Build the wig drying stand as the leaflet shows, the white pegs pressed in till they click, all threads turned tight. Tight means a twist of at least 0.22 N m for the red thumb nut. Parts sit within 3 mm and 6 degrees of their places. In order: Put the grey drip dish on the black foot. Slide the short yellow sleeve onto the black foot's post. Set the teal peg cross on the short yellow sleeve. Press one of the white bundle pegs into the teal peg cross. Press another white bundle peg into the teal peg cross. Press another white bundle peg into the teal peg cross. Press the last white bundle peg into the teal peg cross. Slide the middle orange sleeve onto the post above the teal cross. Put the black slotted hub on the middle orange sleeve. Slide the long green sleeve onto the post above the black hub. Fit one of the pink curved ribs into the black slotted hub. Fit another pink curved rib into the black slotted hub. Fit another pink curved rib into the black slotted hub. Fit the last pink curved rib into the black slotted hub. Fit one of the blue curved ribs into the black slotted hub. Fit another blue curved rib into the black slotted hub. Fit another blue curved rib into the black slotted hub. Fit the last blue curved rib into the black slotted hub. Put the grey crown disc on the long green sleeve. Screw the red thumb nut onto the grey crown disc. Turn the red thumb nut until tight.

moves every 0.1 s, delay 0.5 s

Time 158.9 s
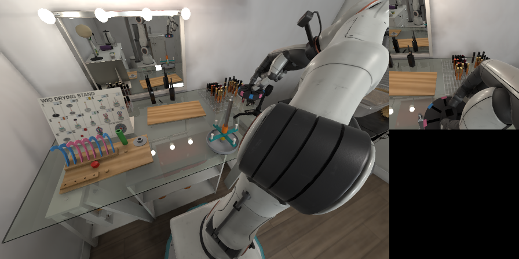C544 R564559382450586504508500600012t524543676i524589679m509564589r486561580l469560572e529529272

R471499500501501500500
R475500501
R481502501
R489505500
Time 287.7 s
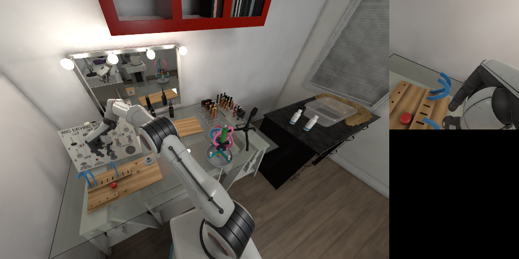C544 R370655360502597477407494465002t521550677i522583678m509562605r486557594l470555584e472573322

hold
hold
R504501498500500501500
R506503496499500501500
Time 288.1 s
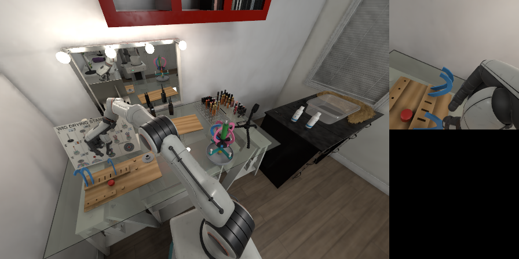C544 R370653360502597477407494465002t521550677i522583678m509562605r486557594l470555584e473572322

R507506494498500502500
R508508493498501503500
R508511494
R506512495499500502500
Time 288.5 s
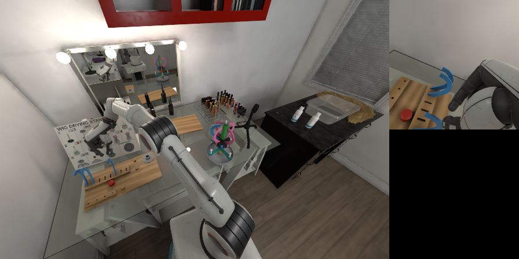C544 R370653360502597477407493465002t521550677i522583678m509562605r486557594l470555584e473571322

R503511496
R502509498
R501505499
R501503499
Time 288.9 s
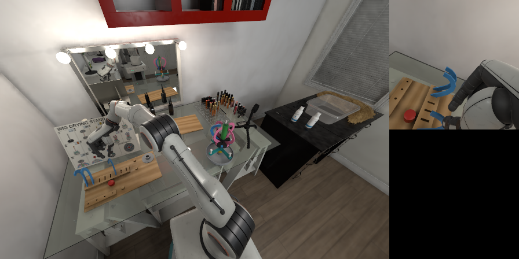C544 R373657357499597474407490466002t521550677i522583678m509562605r486557594l470555584e475568321

hold
hold
Rt500504500i500497500
Rt500506500i501495500
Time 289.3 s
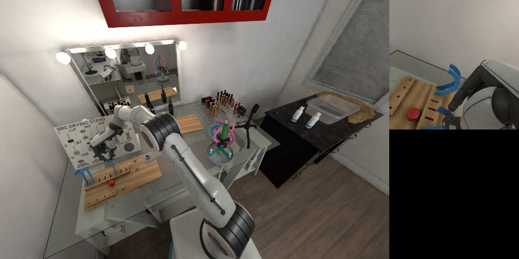C544 R374661356498596474407488466002t521550677i522583678m509562605r486557594l470555584e475569321

Rt500506500
Rt500506500i501495500
Rt500503499
Rt501511496i502489496m500500498r500500498l500500499
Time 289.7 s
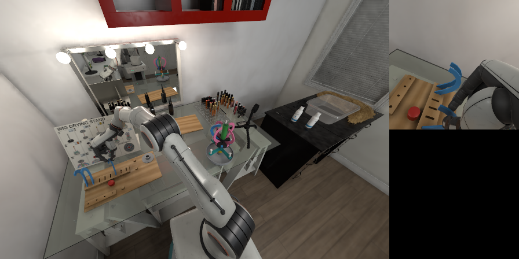C544 R374662356498596474407488466001t521550677i522583678m509562605r486557594l470555584e475569321

Rt502522491i503478490m500499495r500500496l501500496
Rt503531487i505471486r500500496
Rm500500495r500500496l501501496
Rm500500495r500500496l501501496
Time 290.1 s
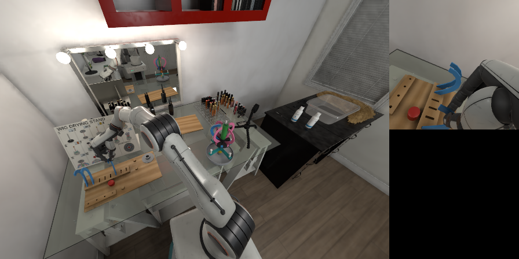C544 R374662356498596474407488466000t521556677i523579679m509562605r486557594l470555584e475569321

R502497499r500500496
R502495500m500500496r500501496l500501497
R501492500t504529488m500500496r500501496l500501497
R501489500
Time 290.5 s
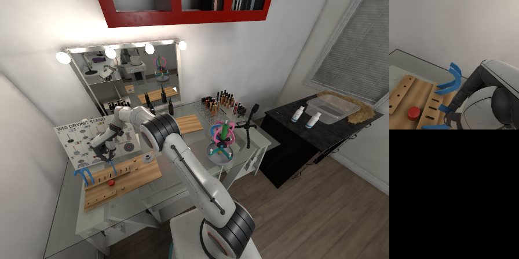C544 R374662356498596474407488466000t521558676i524577678m509561600r486557590l470556580e475569321

R501483500m500500496r500501496l500501497
R502479500
R502476500m500501497r499501497l500501498
R501477500
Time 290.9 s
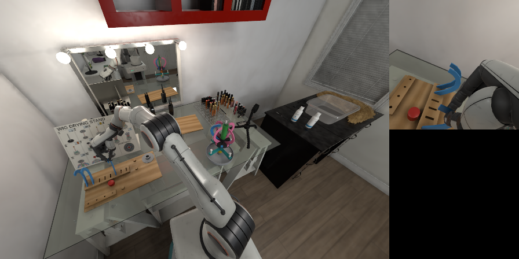C544 R374661356498596474407488466000t521558676i524577678m509562595r486558585l470557576e475568321

R501482500m500502498r499502499l500501499
R501489499
R501494499
hold
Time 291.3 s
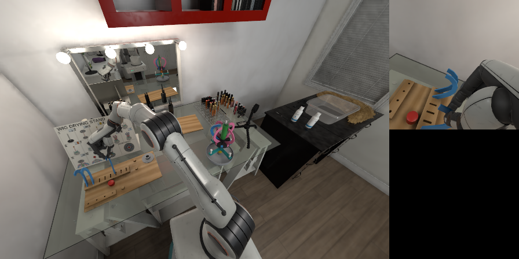C544 R374652357497597474407488466000t522558676i524577678m509562591r486559581l469558573e476566320

hold
R509496500500502500500
R518493500500505500500
R532487501501510500500
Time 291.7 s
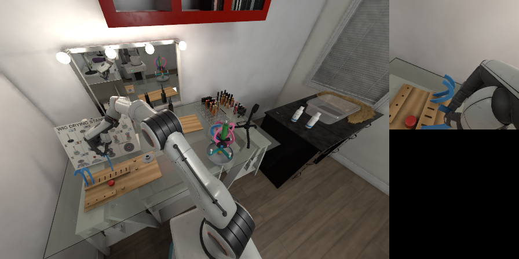C544 R374647357498597474407488466000t522558676i524577678m509564589r485560580l469559572e477564319

R543484502501514500500
R553480503501516500500
R558479502501517499500
R560478502501519499500
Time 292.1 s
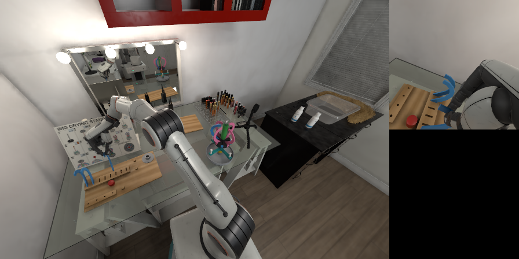C544 R377646357497596474406488469000t522558676i524577678m509564589r485560580l469559572e480560318

R563477503500520499500
R564477503500519499500
R564477503501519498500
R564476502500519497500
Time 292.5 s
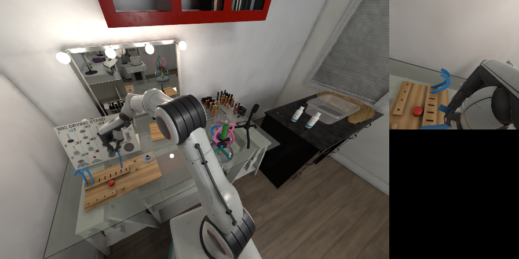C544 R398638358490597477401488493000t522558676i524577678m509564589r485560580l469559572e498542306

R564476502500520497500
R563477503500520498500
R564476503500519498500
R564476503500519497500
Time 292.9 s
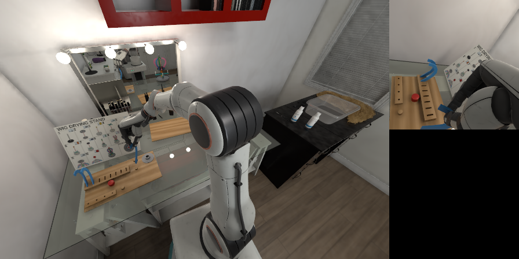C544 R425628360483597482404488524000t522558676i524577678m509564589r485560580l469559572e518531286

R564477503500520496500
R563477504498519496500
R563477506496517497500
R564477509495516497500
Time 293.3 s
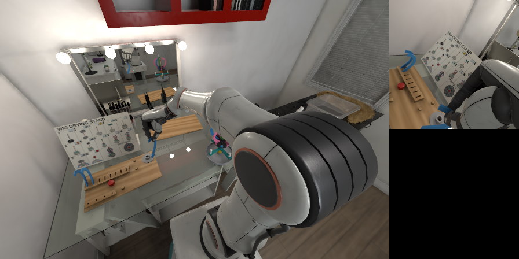C544 R453618362479597488416488552000t522558676i524577678m509564589r485560580l469559572e529529264

R565477510493516496500
R565476508492516497500
R564476507494517497500t505529488r500501499
R565476506495518497500
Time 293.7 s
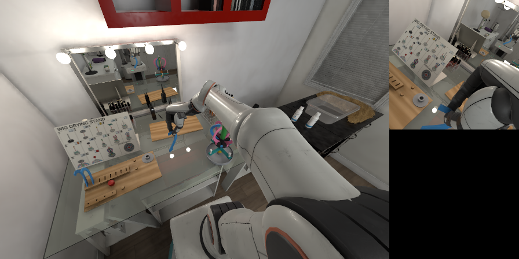C544 R480608364477597492434491575000t522558676i524577678m509564589r485560580l469559572e529532246

R566475505496519497500
R565475505498521496500
R564475503499522496500
R564475502501522495500
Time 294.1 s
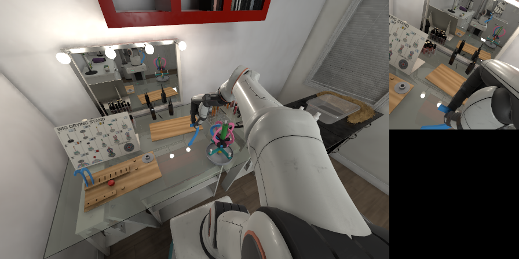C544 R508598367476597490456498590000t522558676i524577678m509564589r485560580l469559572e522533245

R562477502502522494500
R559480502502522494500
R554485503503521495500
R542500507503518495500
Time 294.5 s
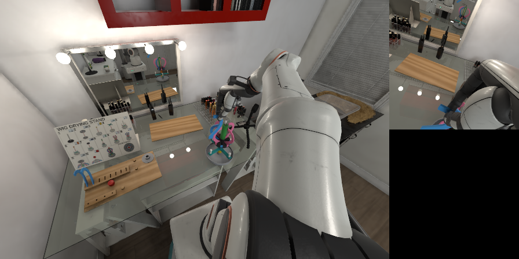C544 R536588369476597495486502599000t522558676i524577678m509564589r486561579l469559572e516532247

R529518512503514495500
R515537518503509496500
R504551523502505497500
R497556524501503498500
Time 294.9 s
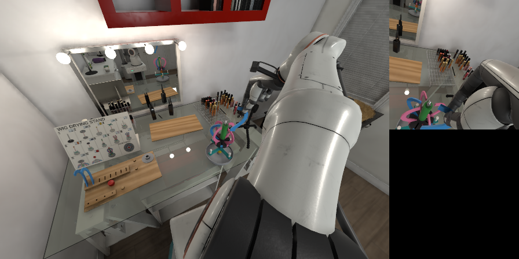C544 R562580371481598506519498598000t522558676i524577678m509564589r486561579l469559572e513532250

R494552522501502498500
R490543518501502499500
R485535514
R484523509
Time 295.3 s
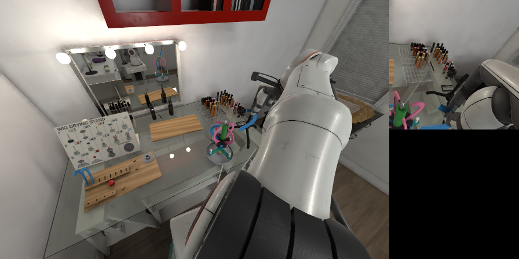C544 R570595378487598511533494594000t522558676i524577678m509564589r486561579l469559572e515532252

R484516505
R488509504
R492505503
R496502501
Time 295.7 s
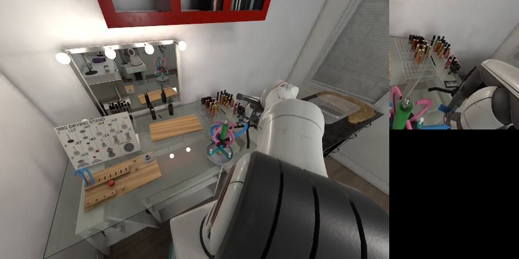C544 R566614385488599512536494593000t522558676i524577678m509564589r486561579l469559572e520530256

R499501500
hold
hold
hold
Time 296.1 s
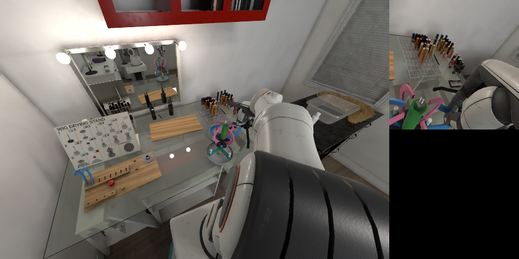C544 R561619387488599512536493593000t522558676i524577678m509564589r486561579l469559572e521530256

hold
hold
R499500501
hold
R500500500
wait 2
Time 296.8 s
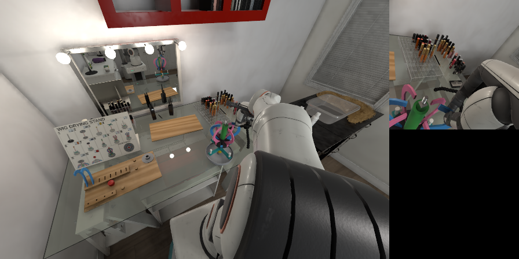C544 R560620387488599512536493593000t522558676i524577678m509564589r486561579l469559572e521530256

R497502498
R495505497499501500500
R495505498
R498503500
R500502500
R501502500
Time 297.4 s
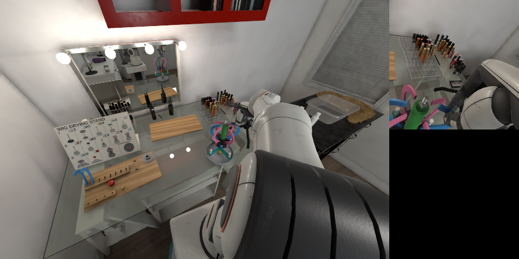C544 R560620387488599512536493593000t522558676i524577678m509564589r486561579l469559572e521530255

R501503500
R501504501
R500505501
R500506500
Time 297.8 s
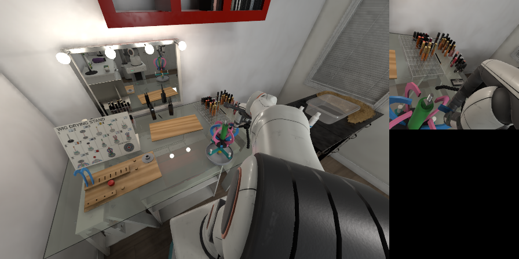C544 R559622387488599511536494593000t522558676i524577678m509564589r486561579l469559572e521530255

R500504499t506529488
hold
hold
R500502500
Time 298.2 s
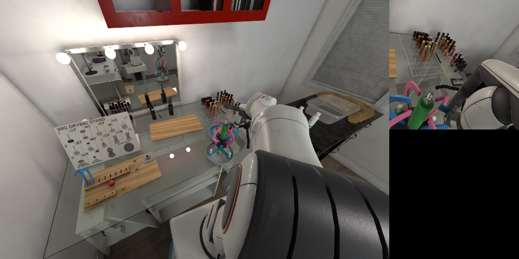C544 R559624387488599511536494593000t522558676i524577678m509564589r486561579l469559572e521530256

R500505500500499499500
R500507500
R500506500
R500504500
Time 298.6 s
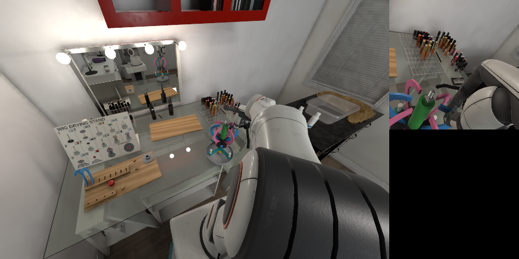C544 R559625387488599511536494593000t522558676i524577678m509564589r486561579l469559572e522530257

R499504500
hold
hold
Rt504522492i503478491
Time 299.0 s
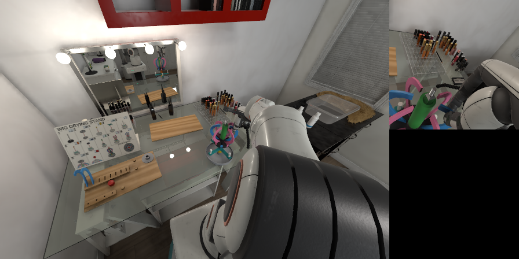C544 R559627387489599511536493593000t522558676i524577678m509564589r486561579l469559572e522530257

Rt502507498i501492498
Rt500499500i500501500
Rt500499500
Rt500498500i500501500
Rt501498500i500502500
Rt501497500i500503500
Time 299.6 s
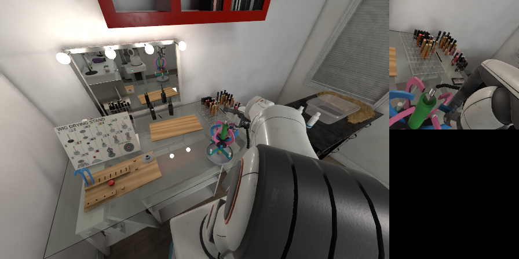C544 R559627387489599512536493593000t522557676i524578678m509564589r486561579l469559572e522530258

Ri500503499
Rt500497500m500500503r500499502l500499502
Rt499498500i499501500m500496506r501495505l501496504
Rt499498500i499501501m500500508r500497508l500499506
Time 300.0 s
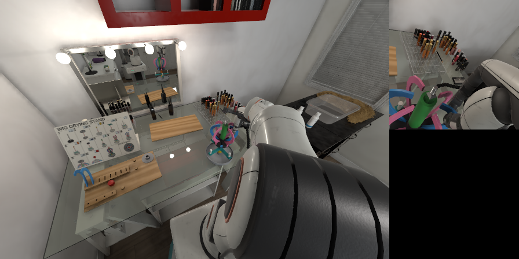C544 R559628387489599511536493593000t522555677i524580678m509564589r486561579l469559572e522530258

R501497499m500497508r500499505l501499504
R503493499i499500500m500501510r500500504l500501506
R505487498r500500503l501498506
R504481496500499500500m500500503
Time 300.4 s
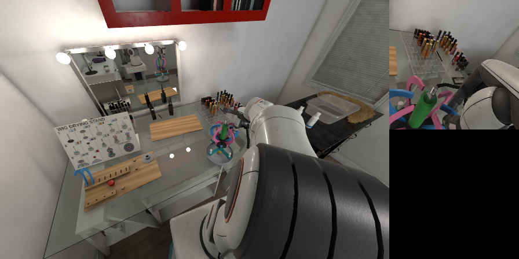C544 R559628387489599511536493593000t522551677i524583678m509563592r486559582l469558574e522530258

R497477490500497500500m500500502r500500503l501499503
R489475483499494501500r500500503
R478478475495489503500r500500503
R469483470491484505500r500500503
